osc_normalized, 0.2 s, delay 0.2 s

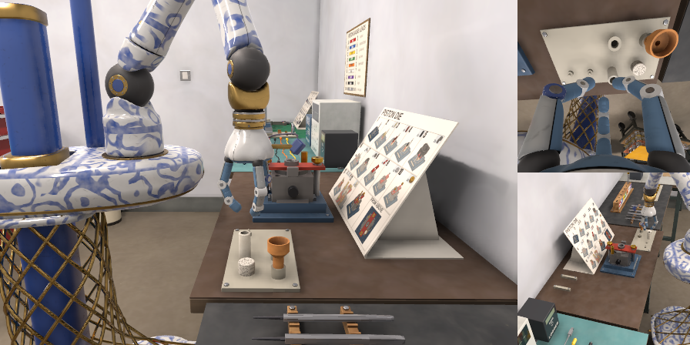R 290 -304 107, 0 0 -100, -75 -66 0, 31, tips 0 -24 147, 20 12 146, -21 12 147. Base. Camera 156 -967 337, 22 95 -24, 97 -23 -1

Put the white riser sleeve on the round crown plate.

[-0.008, -0.006, -0.034, -0.003, -0.004, -0.004, 0.56, 0.000, 0.000, 0.000, 0.000, 0.000, 0.000, 0.000, 0.000, 0.000, 0.000, 0.000, 0.000]
